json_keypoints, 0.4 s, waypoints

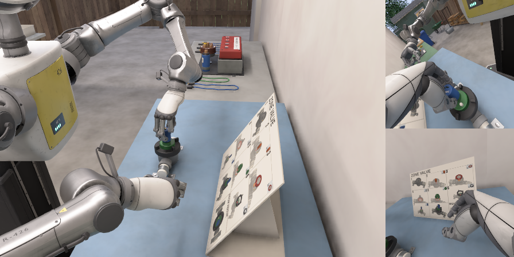R 474 -231 151, 13 75 -64, 99 -17 0, 16, tips 15 28 134, 17 74 135, 7 47 80, -11 44 71. L 432 55 123, -2 1 -100, 35 94 0, 25, tips 15 -30 134, 26 -70 135, 7 -71 135, -11 -44 67. Base. Camera 551 -757 637, -3 85 -52, 100 2 -2
{"right": {"points": [458.1, -321.7, 228.6, 455.8, -228.2, 151.3, 491.6, -234.3, 151.3], "thumb": [14.8, 27.7, 134.2], "index": [16.8, 73.5, 135.5], "middle": [7.1, 47.1, 80.0], "ring": [-10.7, 43.5, 71.5]}, "left": {"points": [435.0, 53.8, 243.2, 440.1, 75.5, 123.2, 424.3, 33.5, 123.3], "thumb": [15.1, -29.6, 133.8], "index": [25.8, -70.2, 135.2], "middle": [6.5, -71.0, 135.2], "ring": [-10.7, -43.7, 66.9]}, "base": [0.0, 0.0, 0.000]}

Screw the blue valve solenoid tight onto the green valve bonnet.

{"right": {"points": [458.0, -321.4, 228.8, 455.7, -228.0, 151.3, 491.5, -234.1, 151.3], "thumb": [15.0, 28.3, 134.1], "index": [16.7, 72.7, 135.5], "middle": [7.1, 47.1, 79.8], "ring": [-10.7, 43.5, 71.6]}, "left": {"points": [433.3, 51.4, 242.2, 445.3, 61.6, 122.3, 419.5, 46.3, 122.2], "thumb": [16.1, -45.4, 129.9], "index": [24.9, -62.5, 133.3], "middle": [6.5, -62.7, 132.3], "ring": [-10.7, -44.7, 62.7]}}
